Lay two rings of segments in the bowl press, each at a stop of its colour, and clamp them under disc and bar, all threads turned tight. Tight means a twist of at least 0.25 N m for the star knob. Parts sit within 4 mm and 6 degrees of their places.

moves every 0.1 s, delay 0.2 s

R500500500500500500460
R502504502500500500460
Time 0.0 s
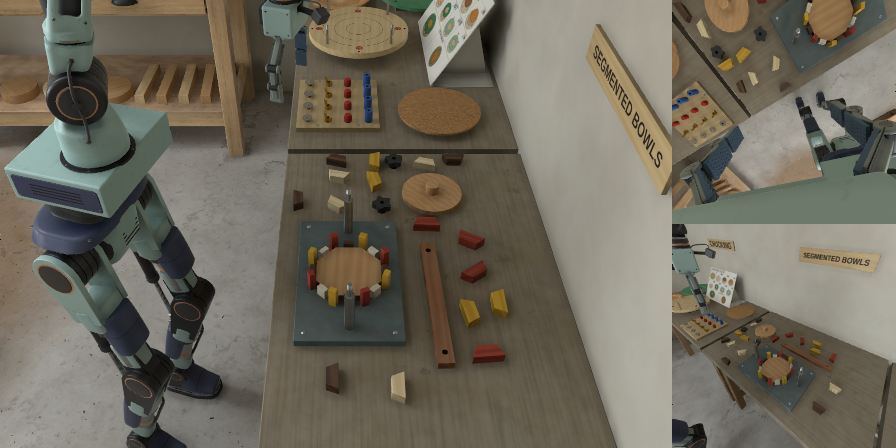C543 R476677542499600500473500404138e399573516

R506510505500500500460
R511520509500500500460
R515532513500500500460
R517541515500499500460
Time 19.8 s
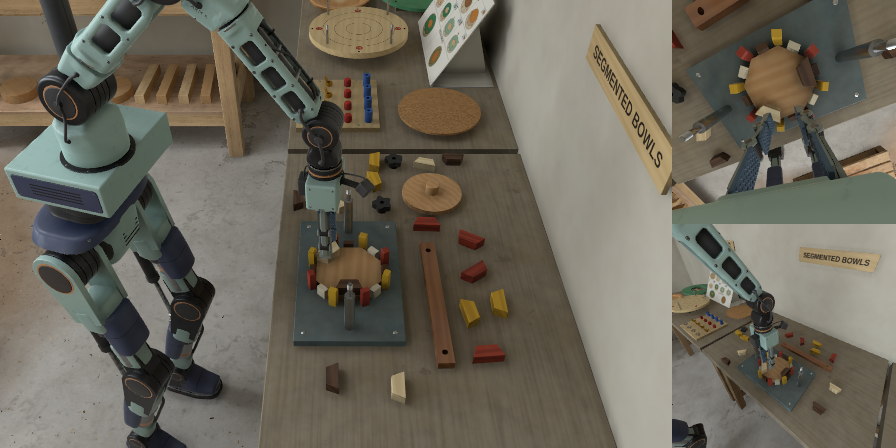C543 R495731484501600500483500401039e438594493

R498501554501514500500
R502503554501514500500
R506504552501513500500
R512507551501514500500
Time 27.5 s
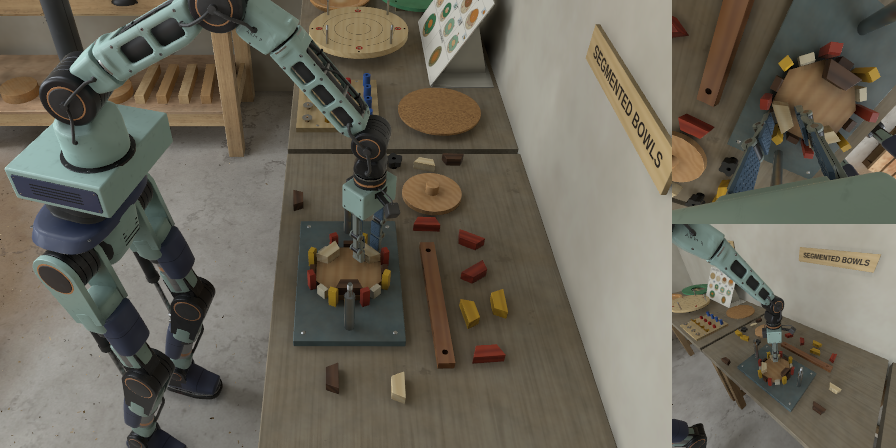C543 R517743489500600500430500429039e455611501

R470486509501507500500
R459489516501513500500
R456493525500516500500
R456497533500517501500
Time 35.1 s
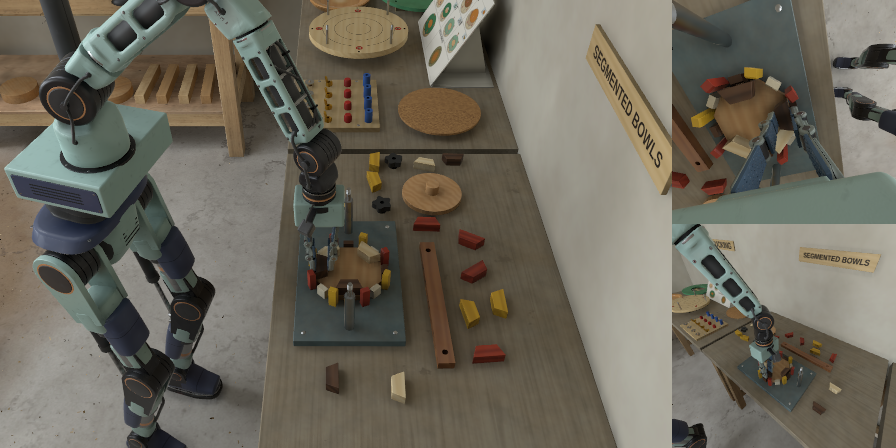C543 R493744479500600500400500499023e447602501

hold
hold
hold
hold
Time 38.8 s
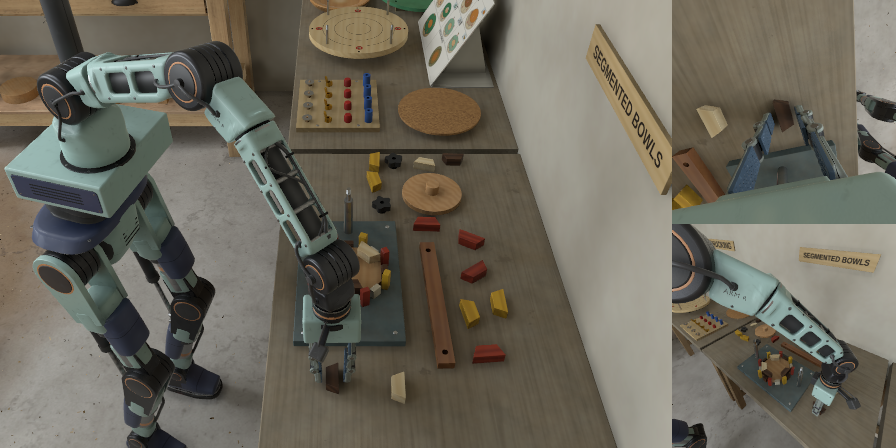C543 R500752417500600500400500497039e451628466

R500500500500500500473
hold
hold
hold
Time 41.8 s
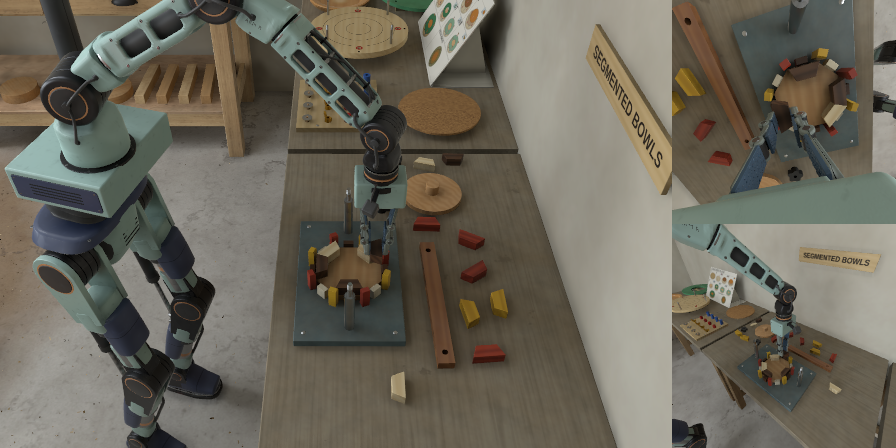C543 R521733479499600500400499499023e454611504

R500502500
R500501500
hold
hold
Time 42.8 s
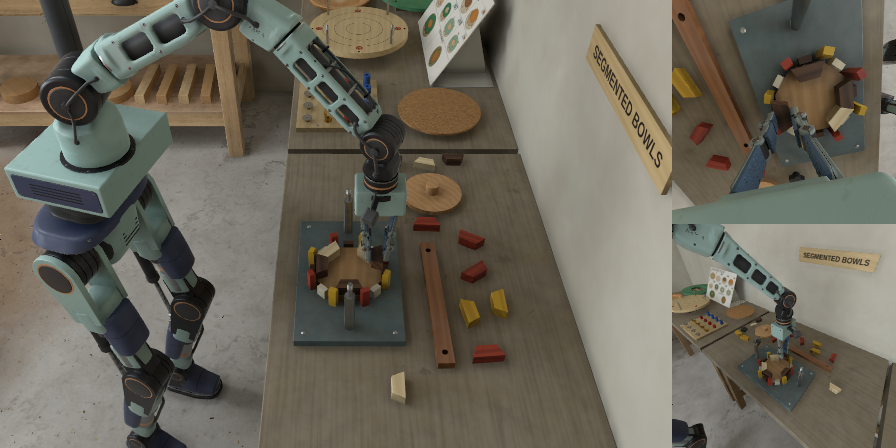C543 R521737479500600500400500499023e456614504

R499511500
R500509500
R501506500
hold
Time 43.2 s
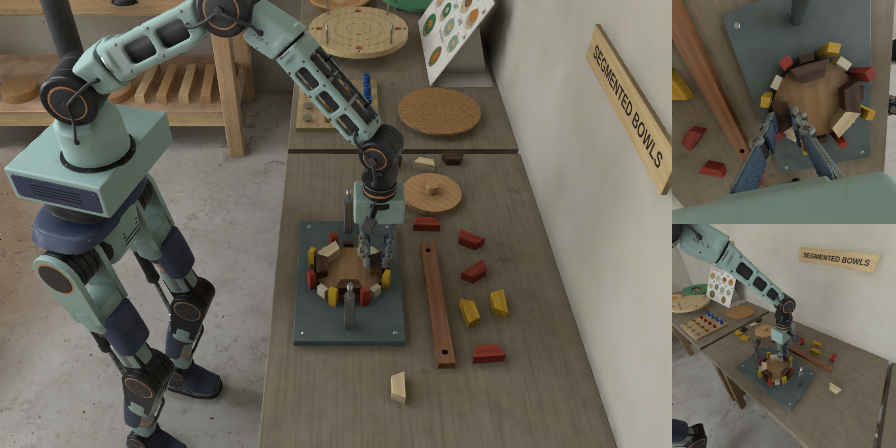C543 R521743479500600500400500499023e458616503

hold
R500501500500500500516
hold
hold
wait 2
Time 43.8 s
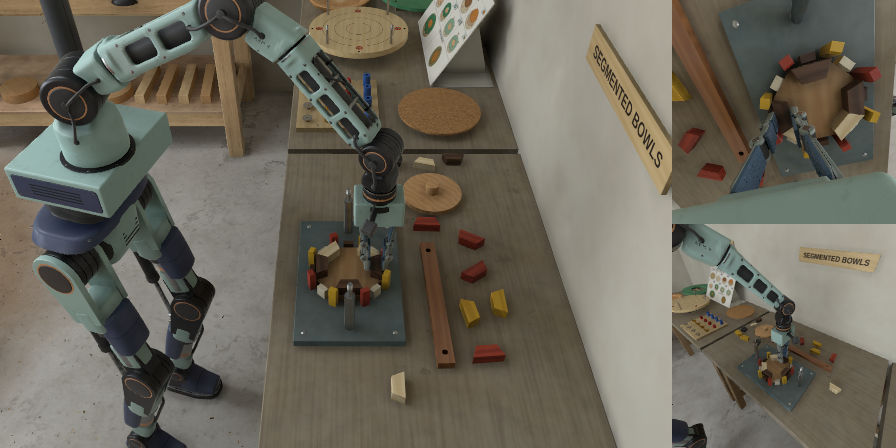C543 R521744479500600500400500499023e458617503

hold
hold
hold
hold
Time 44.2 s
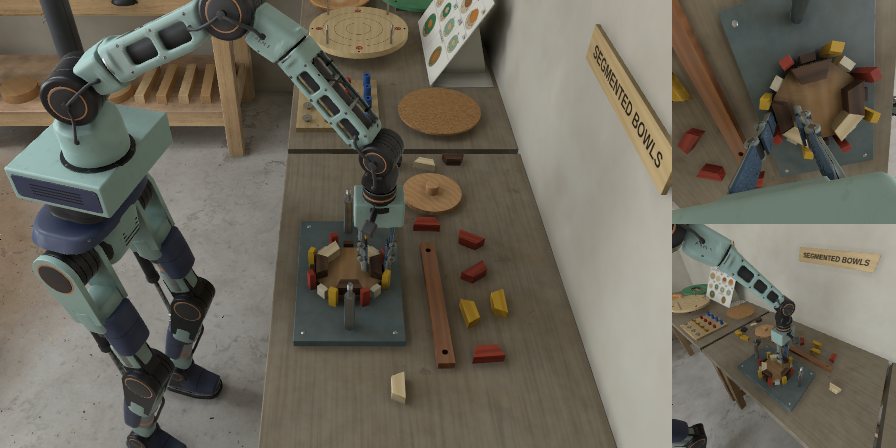C543 R521744479500600500400500499039e458617503

hold
R500491500
R500480501
R501467503500499500500
R502458506500496500500
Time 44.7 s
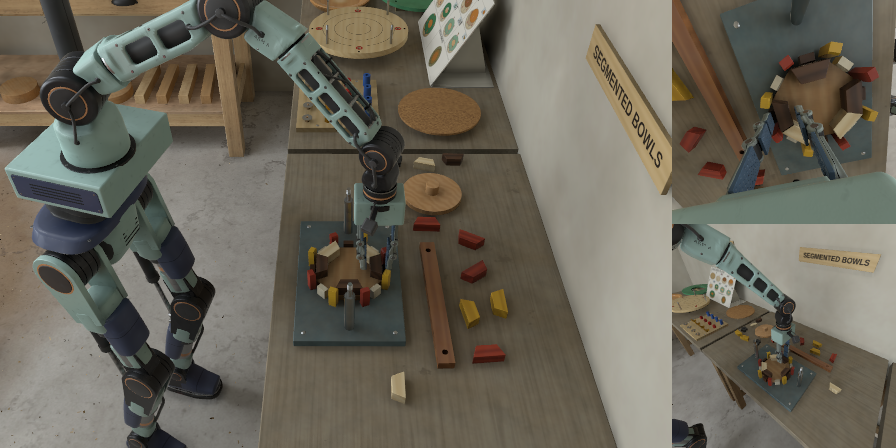C543 R521741479500600500400500499039e458616503

R506454512500492500500
R510455520500488500500
R514464528500484500500
R516475531500482501500
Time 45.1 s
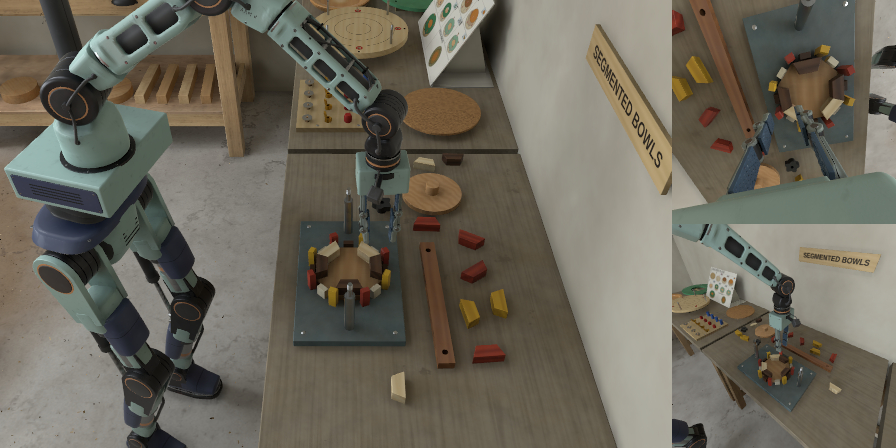C543 R523723483500600500400500490039e452608506

R516483531500481501500
R517489531500481500500
R516493530500482500500
R514496528500483500500
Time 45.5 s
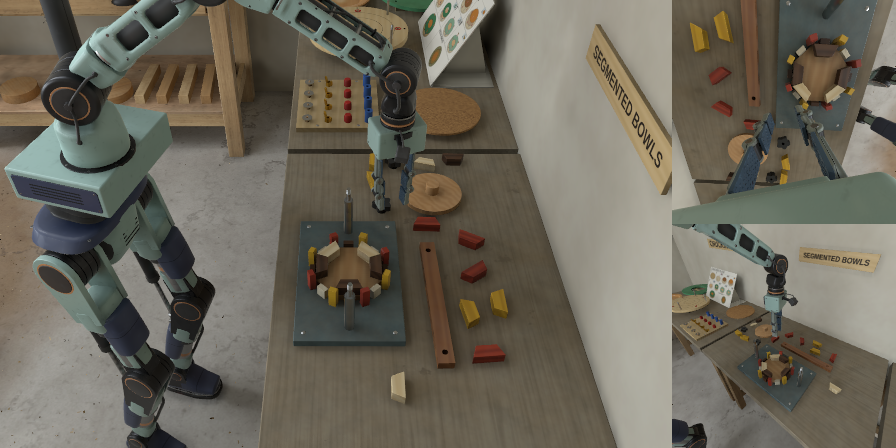C543 R530713496500600500407500464039e451605510

R511499522500487500500
R507500513500492500500
R503500507501496500500
hold
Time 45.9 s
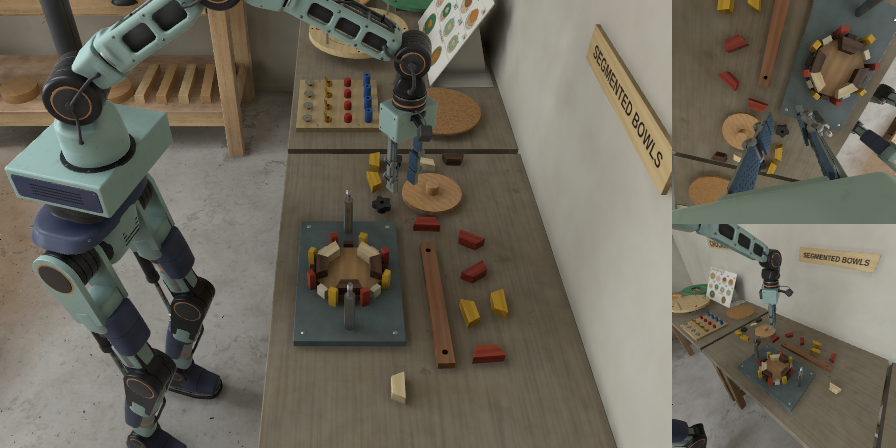C543 R535711507499600499418499443039e454609514

R500500500500500499500
hold
hold
B501500501
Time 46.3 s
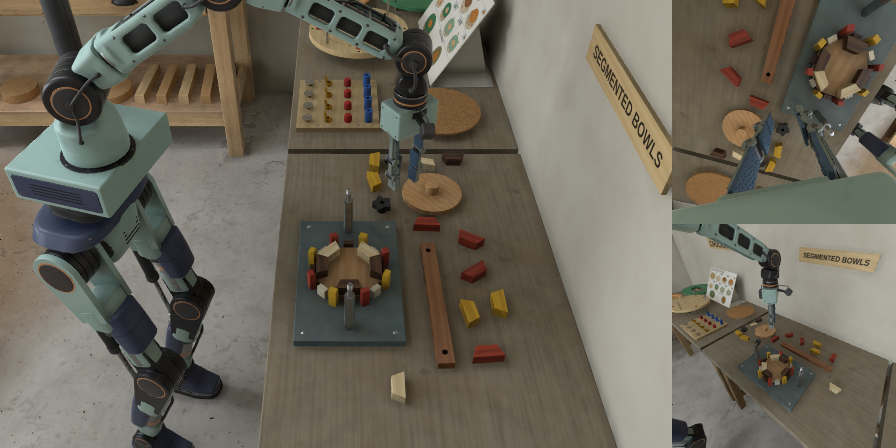C543 R535711508500600500418500442039e454609514

B509500509
B522500524
B538501540
B550502552
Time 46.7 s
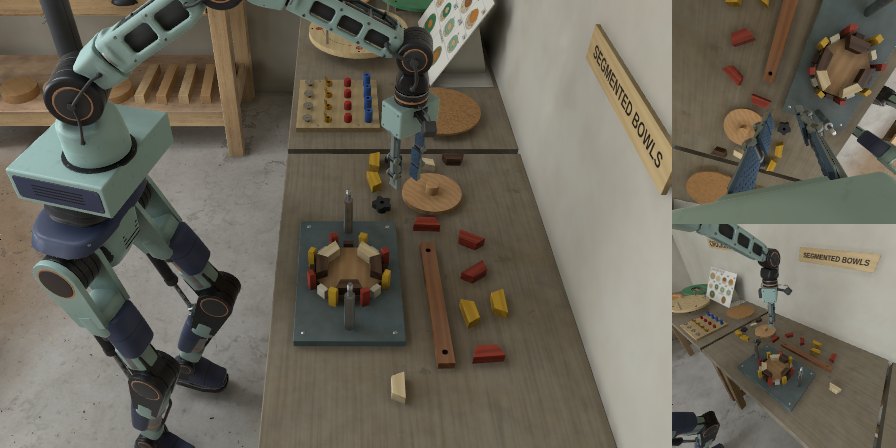C543 R537711510501600500419501441039e455609514

B556503559
B555503558
B551502554
B540501543
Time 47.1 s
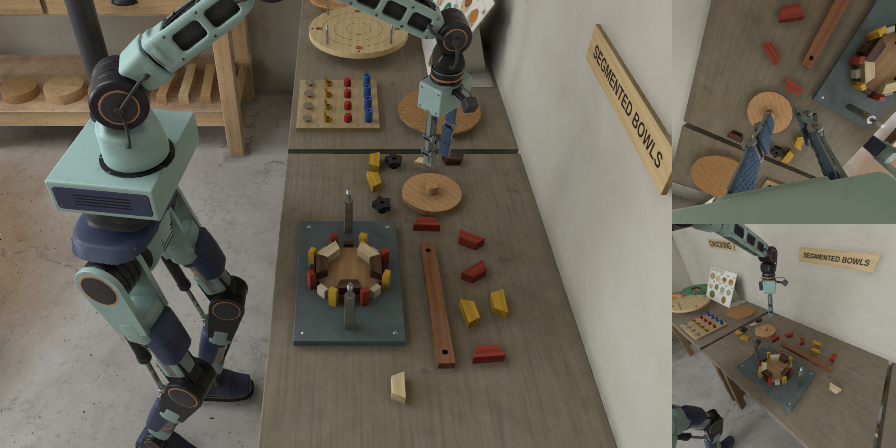C543 R557712532500600500430500429039e473609522

B527501529
B511501512
hold
hold
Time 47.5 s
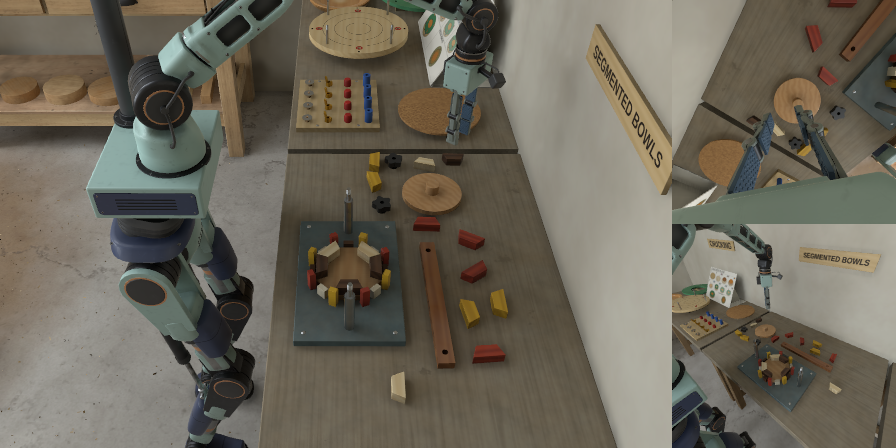C543 R569712550500600500438500421039e488609531

hold
hold
hold
hold
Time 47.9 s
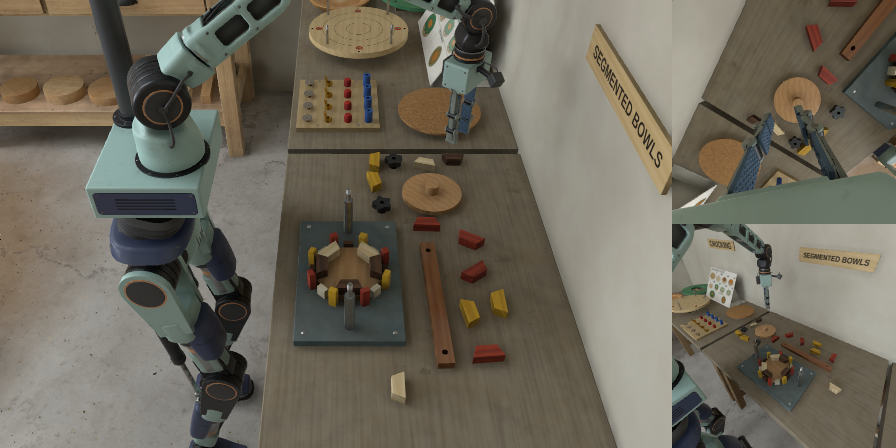C543 R569711549500600500438500421039e488609532

R501504507500499500500
R503508514500497500500
R504513520500492500500
R505517523500488500500
R505522526500485500500
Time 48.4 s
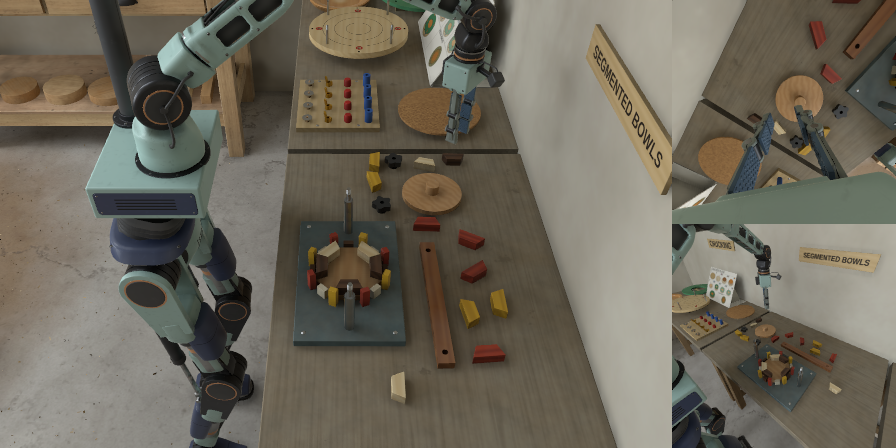C543 R569713552500600500440500420039e489611533

R506525529500483499500
R506526530500482499500
R506527530500482500500
R507527529500482500500
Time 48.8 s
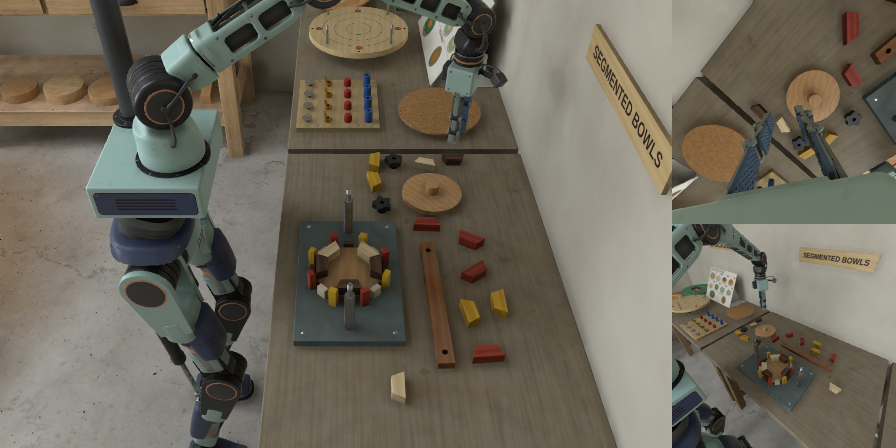C543 R571722563500600500458500409039e493620537

R506526527500483499500
R504525523501486499500
R504523518501490500500
R503521510500494500500
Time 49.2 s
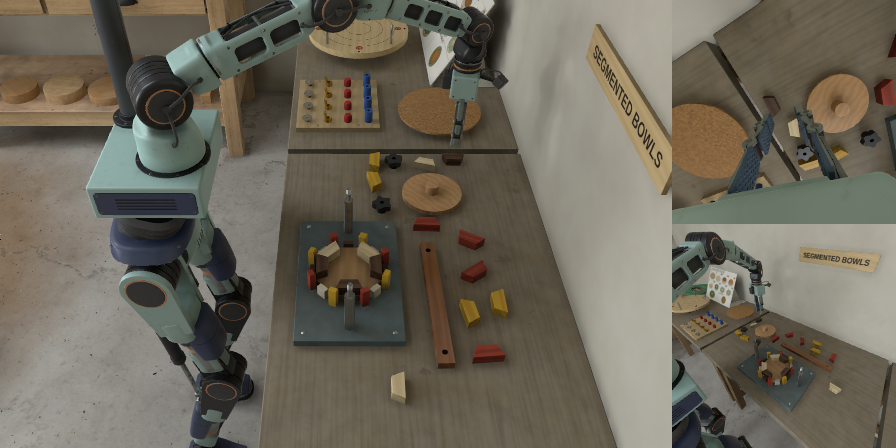C543 R573734576500600499484499401039e497634543

R501519504
R501512501
R501506500501500499500
hold
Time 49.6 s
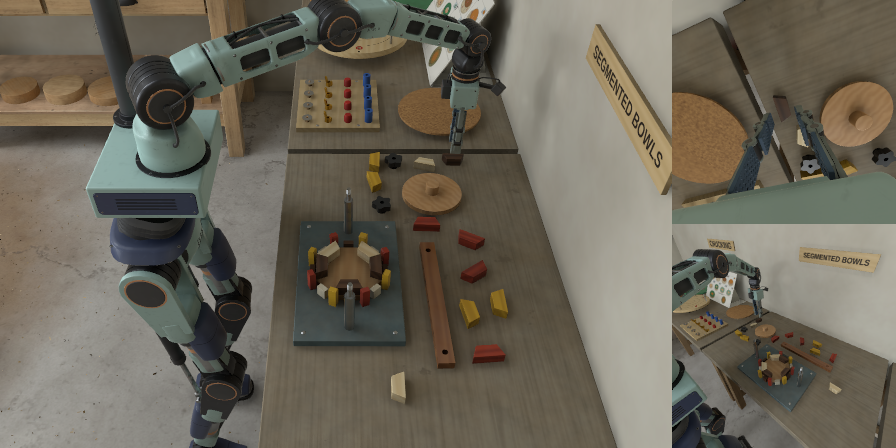C543 R574743581500600499494499400039e499645546

R500501500
hold
hold
hold
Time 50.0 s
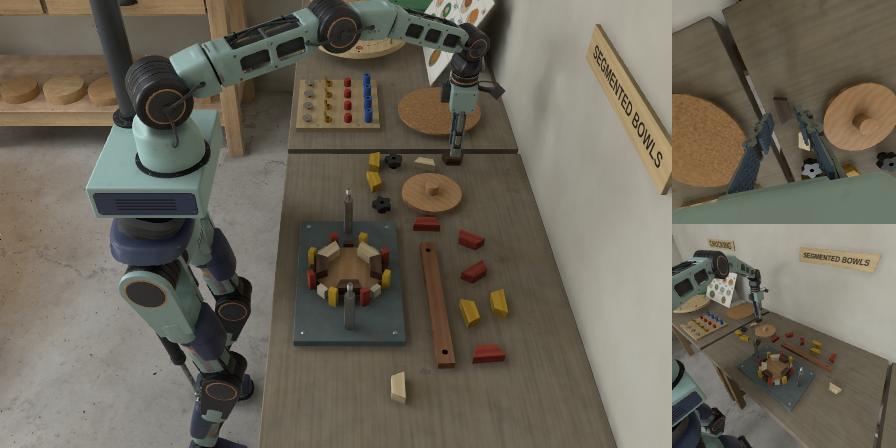C543 R575745581501600500495500400039e499645545

R500506501500499500500
R500512501500497500500
R500517501
R501516501500499500500
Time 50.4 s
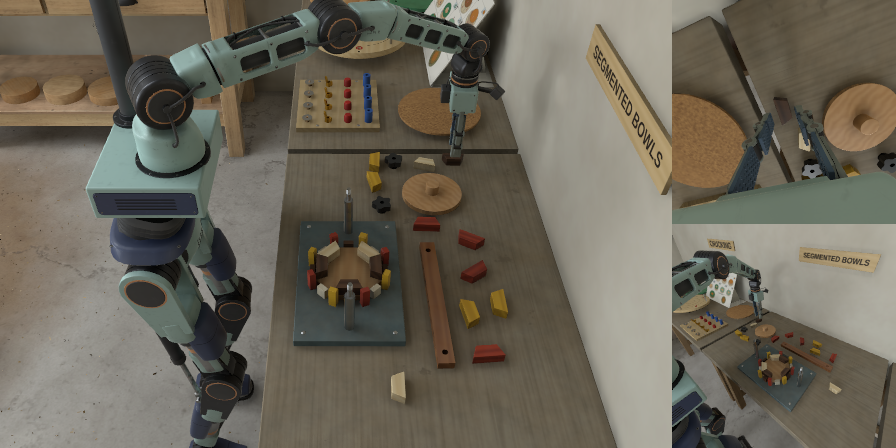C543 R575746581501600500495500400039e499646546

R500513500
R501507500
hold
R500500500
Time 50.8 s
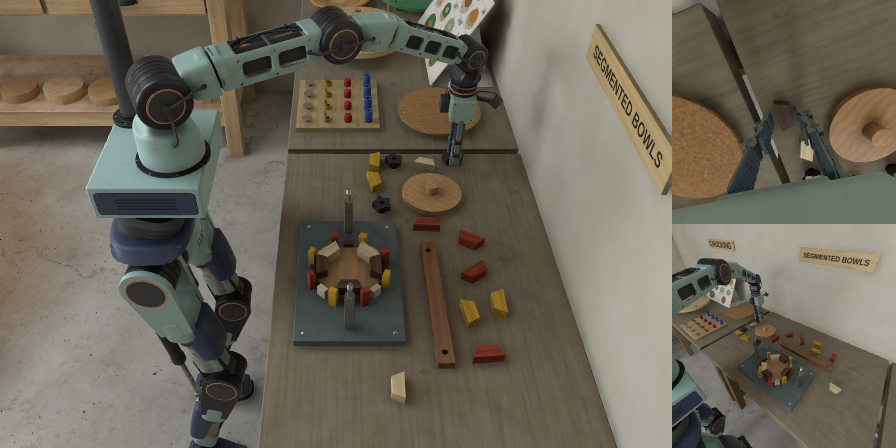C543 R575752582500600500497500400039e500652546

R500499500500500500473
R500500500
hold
hold
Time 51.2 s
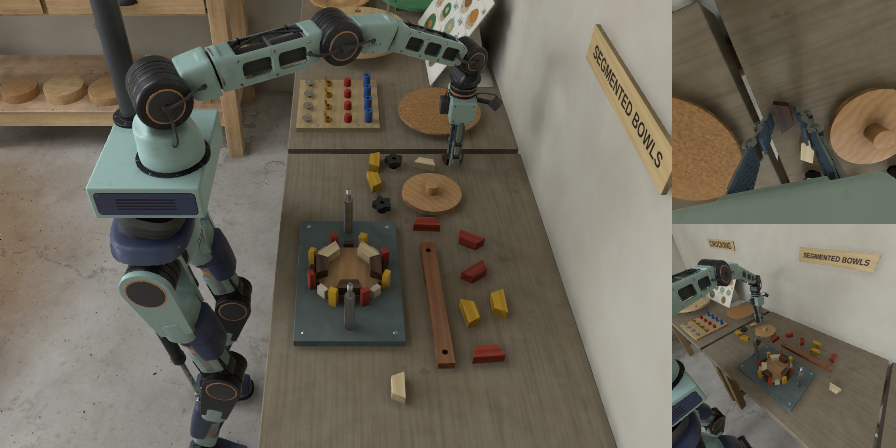C543 R575753582500600500497500400039e500652546

hold
hold
hold
hold
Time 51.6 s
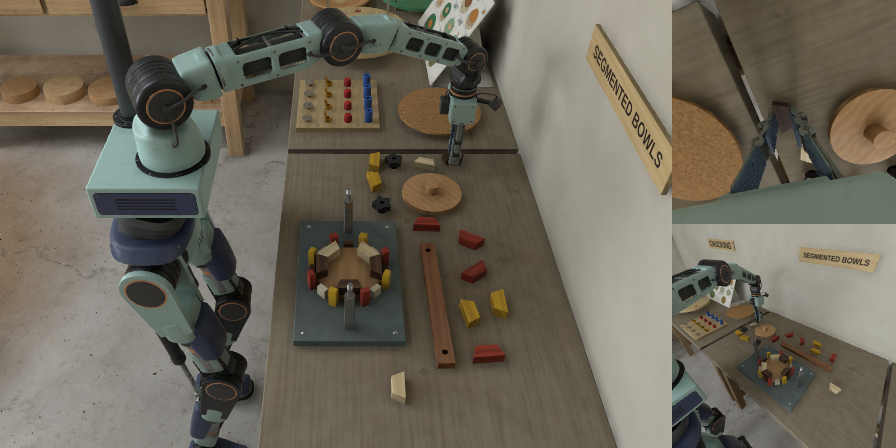C543 R575753582500600500497500400023e500653546

R500492500
R499483499
R497475493
R494472485
R488472472
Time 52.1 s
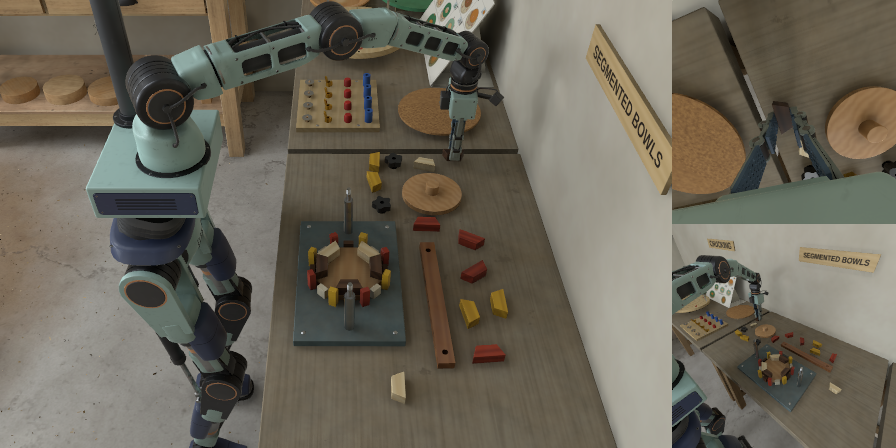C543 R574748581500600500497500400023e500649546

R481477462
R477482457500499501500
R474486457499499501500
R472489457499499501500
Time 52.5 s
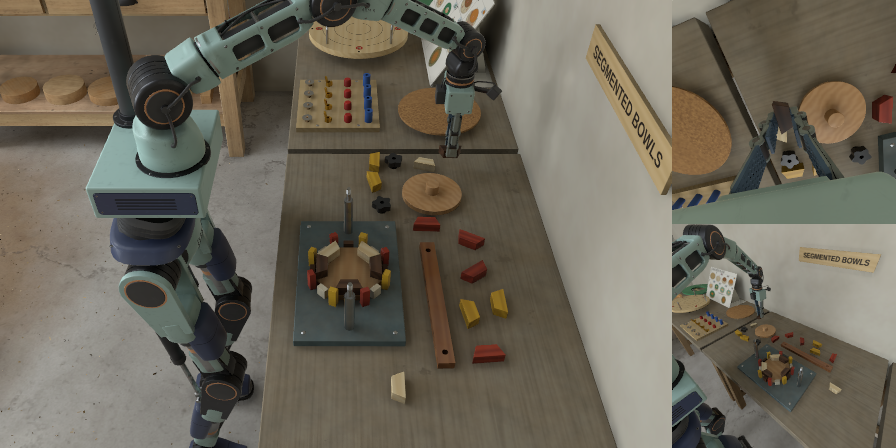C543 R569737568501600501497501400023e497628540

R471491456
R470492457
R470493458499499501500
R469494458
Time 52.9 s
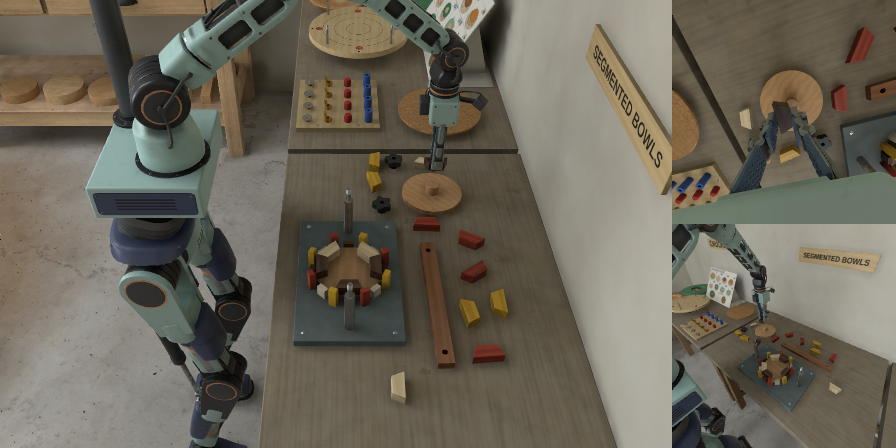C543 R557732549501600501499501400023e490610529

R468495458
R468495460
R467496460
R465497459500499501500
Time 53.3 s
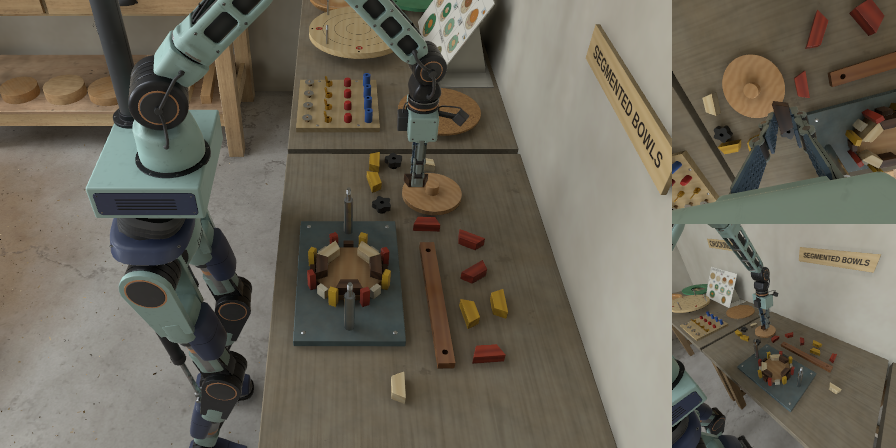C543 R544730530501600500500500400023e483598520

R465497460
R465498461
R464499463
R462501463499499500500
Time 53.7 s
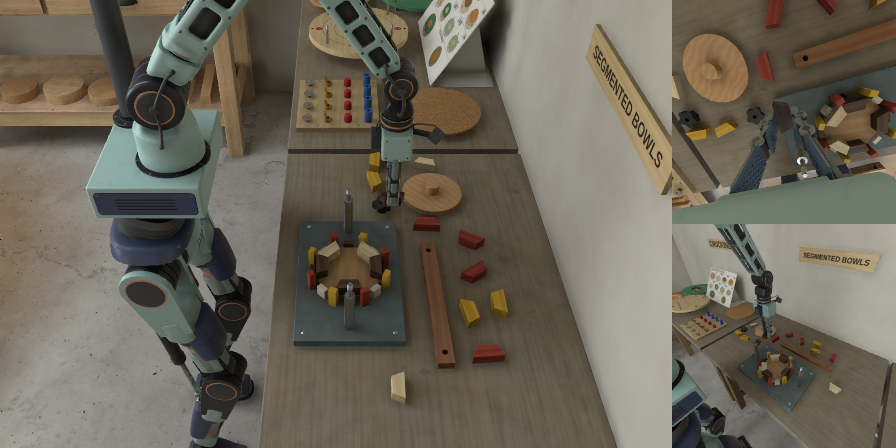C543 R527728511501600501501501400023e472588508

R463503465
R468506472
R474509479
R484513488
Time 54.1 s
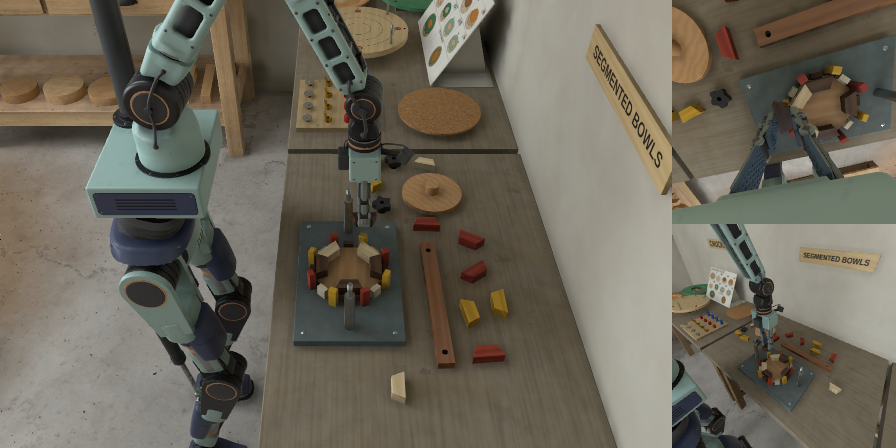C543 R513729497501600501501501400023e466584502

R493514495
R498511499
R500506500
hold
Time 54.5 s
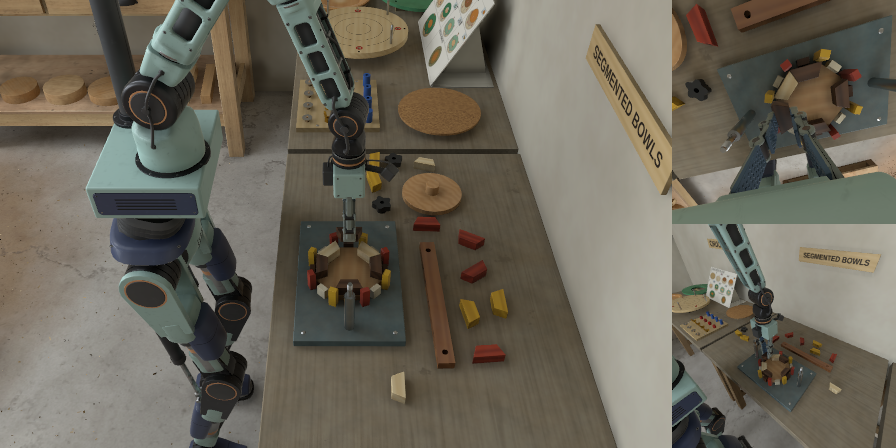C543 R507734493501600500501500400023e467585499

hold
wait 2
R500501500
hold
R500500500
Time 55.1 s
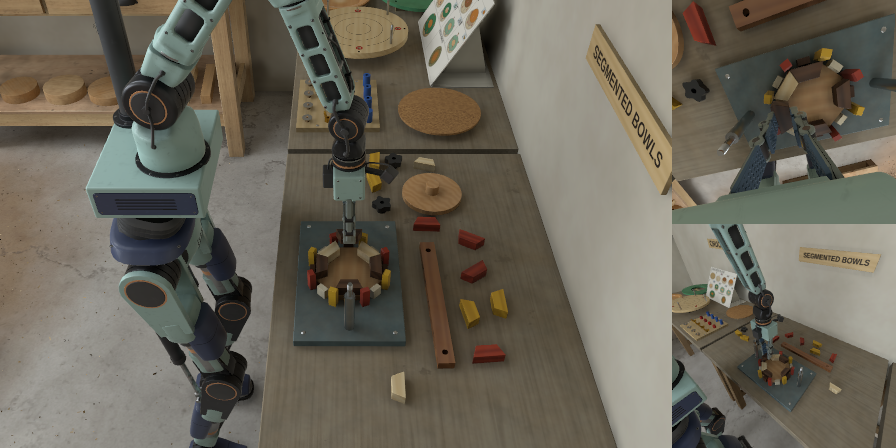C543 R507735493501600500501500400023e468586498

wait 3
R499504502
R498509503
R498512502
R499512499
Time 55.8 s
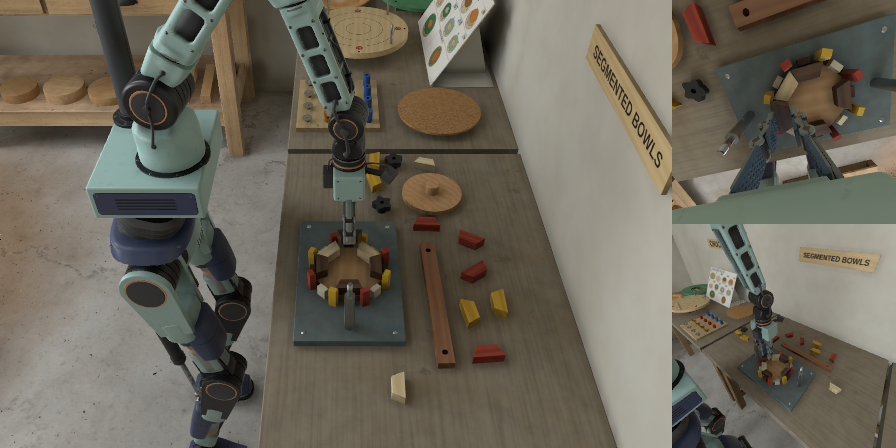C543 R507736493501600500501500400023e469586498

R500512498
R500511499
R500508500
R500504501
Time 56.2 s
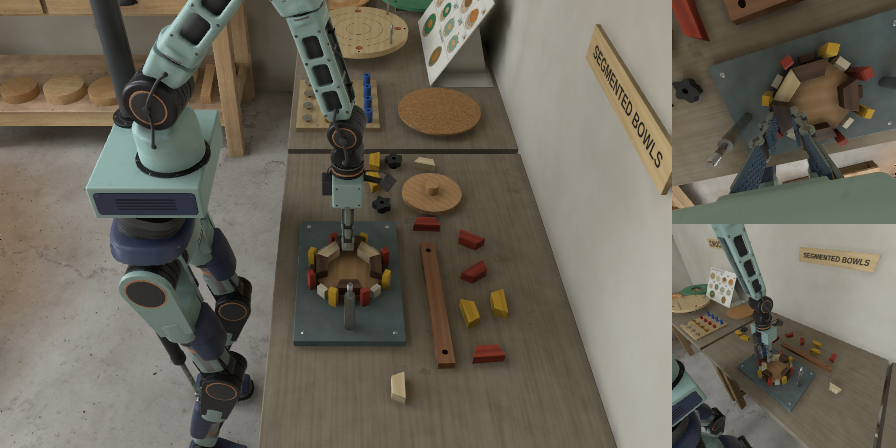C543 R506742493500600500501500400023e474590498

R500502501
hold
hold
R500500501500500500516
